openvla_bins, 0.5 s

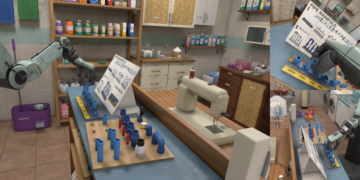R -286 -43 1230, -4 93 36, 91 -11 39, 11, tips 19 39 148, 31 68 150, 8 70 149, -13 51 68. Camera 500, 6 -95 -32

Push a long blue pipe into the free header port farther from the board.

127 140 132 128 128 128 0 128 128 128 128 128 128 128 128 128 128 128 128
